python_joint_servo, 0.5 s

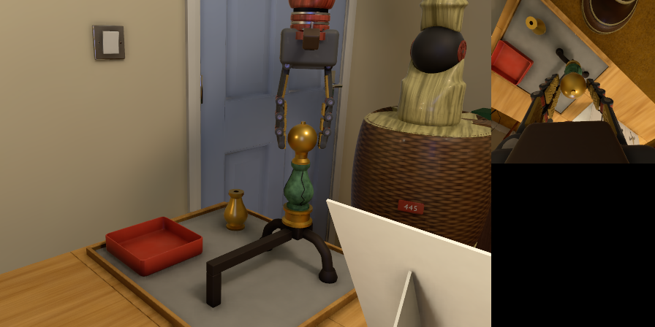R joints 17 4 43 78 0 54 140, 581 -168 257, 0 0 -100, -39 92 0, 57. Torso joints 266. Camera 1298 69 428, -86 -42 -29, -44 90 3
arm.servo_j([0.298, 0.072, 0.752, 1.360, 0.000, 0.951, 2.439])
arm.gripper.move(0.057)
torso.move(0.266)

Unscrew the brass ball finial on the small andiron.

arm.servo_j([0.299, 0.077, 0.751, 1.360, 0.000, 0.950, 2.229])
arm.gripper.move(0.038)
